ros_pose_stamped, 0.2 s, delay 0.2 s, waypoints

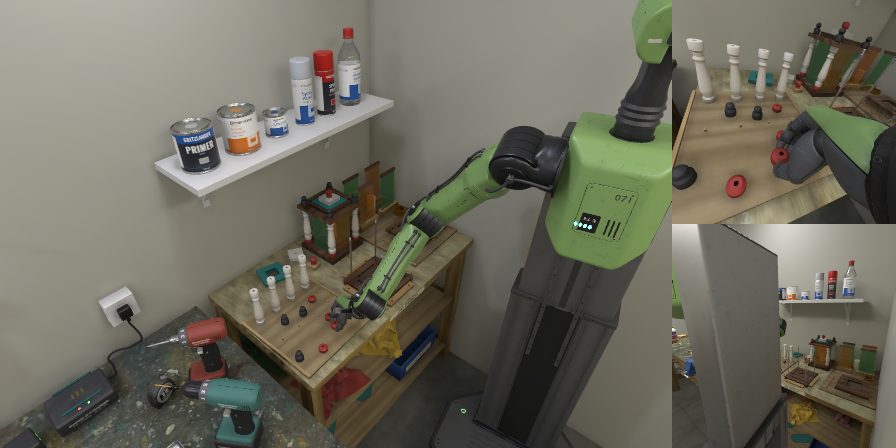R 216 -557 69, 23 -25 -94, -72 -69 0, 19, tips 15 31 124, 24 65 126, 6 63 124, -10 38 58. Base. Camera 902 -42 1067, -66 -47 -58, -55 83 -5
pose: {position: {x: 0.2158, y: -0.5573, z: 0.0693}, orientation: {x: 0.906, y: -0.387, z: 0.157, w: 0.069}}
gripper: {position: 0.0186}
thumb: {thumb_x: 0.0147, thumb_y: 0.0306, thumb_z: 0.1240}
index: {index_x: 0.0240, index_y: 0.0651, index_z: 0.1259}
middle: {middle_x: 0.0061, middle_y: 0.0633, middle_z: 0.1244}
ring: {ring_x: -0.0102, ring_y: 0.0379, ring_z: 0.0585}
base: {forward: 0.0000, left: 0.0000, turn_left: 0.000}

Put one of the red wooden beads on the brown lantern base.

pose: {position: {x: 0.2325, y: -0.5522, z: 0.0733}, orientation: {x: 0.906, y: -0.385, z: 0.158, w: 0.068}}
gripper: {position: 0.0039}
thumb: {thumb_x: 0.0169, thumb_y: 0.0441, thumb_z: 0.1202}
index: {index_x: 0.0232, index_y: 0.0574, index_z: 0.1236}
middle: {middle_x: 0.0056, middle_y: 0.0594, middle_z: 0.1233}
ring: {ring_x: -0.0102, ring_y: 0.0381, ring_z: 0.0583}
base: {forward: 0.0000, left: 0.0000, turn_left: 0.001}
